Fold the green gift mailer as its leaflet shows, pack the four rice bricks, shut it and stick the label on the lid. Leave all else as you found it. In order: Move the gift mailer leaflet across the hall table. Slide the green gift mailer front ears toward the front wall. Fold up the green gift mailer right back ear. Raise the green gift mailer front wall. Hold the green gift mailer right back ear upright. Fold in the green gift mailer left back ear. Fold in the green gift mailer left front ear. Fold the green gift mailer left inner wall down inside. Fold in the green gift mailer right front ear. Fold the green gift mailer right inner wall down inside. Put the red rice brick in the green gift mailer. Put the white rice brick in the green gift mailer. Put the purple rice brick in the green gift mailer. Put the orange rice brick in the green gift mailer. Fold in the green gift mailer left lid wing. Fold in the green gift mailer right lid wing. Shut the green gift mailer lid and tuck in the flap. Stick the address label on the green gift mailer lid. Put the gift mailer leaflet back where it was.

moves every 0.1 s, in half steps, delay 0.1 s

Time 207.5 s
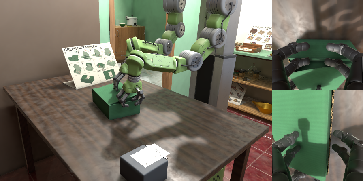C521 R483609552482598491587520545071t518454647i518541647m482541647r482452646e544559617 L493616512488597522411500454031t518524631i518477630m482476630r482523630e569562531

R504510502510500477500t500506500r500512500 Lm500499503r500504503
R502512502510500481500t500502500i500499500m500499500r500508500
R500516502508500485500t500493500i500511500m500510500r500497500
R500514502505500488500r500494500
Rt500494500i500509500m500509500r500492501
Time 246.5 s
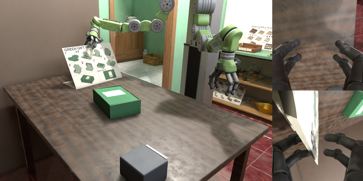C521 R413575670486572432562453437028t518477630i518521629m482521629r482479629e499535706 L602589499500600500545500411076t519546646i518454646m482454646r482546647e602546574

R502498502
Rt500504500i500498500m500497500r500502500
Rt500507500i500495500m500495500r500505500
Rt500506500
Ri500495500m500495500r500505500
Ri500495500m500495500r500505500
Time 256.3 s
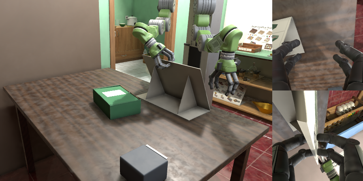C521 R547575553567572481568452556001t518488630i518506629m482505630r482488630e533530637 L602589499500600500545500411076t519546646i518454646m482454646r482546647e602546574

Rt500494500i500509500m500509500r500494500
Rt500487502i500515501m500515501r500486500
Rt500484501i500519501m500519501r500479499
Rt500483504i500520503m500520503r500475504
Rt500489503i500516504m500516504r500487505
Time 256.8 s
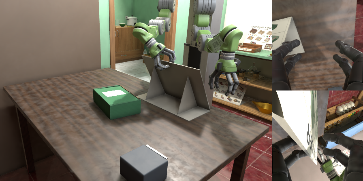C521 R548575553567572481568452556032t518474631i518522630m482522631r482472630e533531637 L602589499500600500545500411076t519546646i518454646m482454646r482546647e602546574

Ri500510503m500510503r500497503
Rt500499500
hold
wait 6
R500494502
R492480497
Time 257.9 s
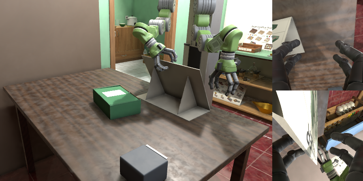C521 R548575553567572481568453556052t518466634i518534634m482534634r482465634e533530637 L602589499500600500545500411076t519546646i518454646m482454646r482546647e602546574

R485466490500500502500
R479454488
R477446488
R473446493
R468448501
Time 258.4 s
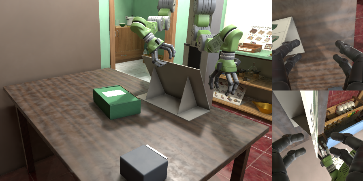C521 R544567550566572481568453556052t518466634i518534634m482534634r482465634e531524634 L602589499500600500545500411076t519546646i518454646m482454646r482546647e602546574

R454456521
R440464540e470492519
R430472555e467502529
R428476561
R427478563
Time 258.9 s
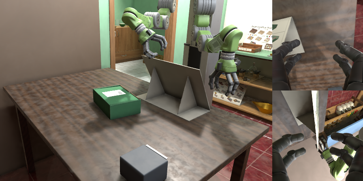C521 R531557555566573480568453556052t518466634i518534634m482534634r482465634e525519637 L602589499500600500545500411076t519546646i518454646m482454646r482546647e602546574

R432482561e467490529
R440482554e470494523
R453486544
R473492525
hold
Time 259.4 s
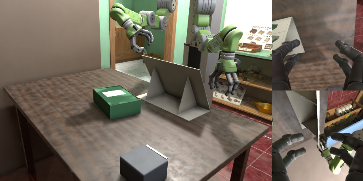C521 R514552568566572480568453556052t518466634i518534634m482534634r482465634e517517644 L602589499500600500545500411076t519546646i518454646m482454646r482546647e602546574

R502498504500500500500
hold
hold
hold
hold
R501500506
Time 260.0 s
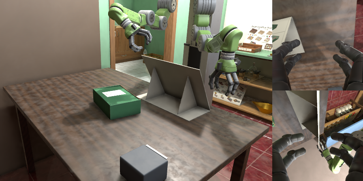C521 R513552569566572480568453556052t518466634i518534634m482534634r482465634e517516644 L602589499500600500545500411076t519546646i518454646m482454646r482546647e602546574

R501498506
hold
hold
hold
hold
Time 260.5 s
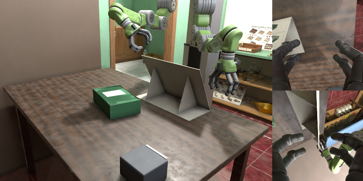C521 R513552570566572480568453556052t518466634i518534634m482534634r482465634e517516644 L602589499500600500545500411076t519546646i518454646m482454646r482546647e602546574

hold
hold
hold
hold
hold
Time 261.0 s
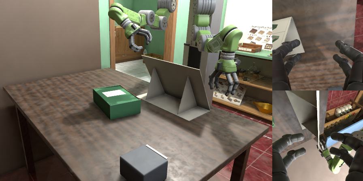C521 R513552570566572480568453556052t518466634i518534634m482534634r482465634e517516644 L602589499500600500545500411076t519546646i518454646m482454646r482546647e602546574

done
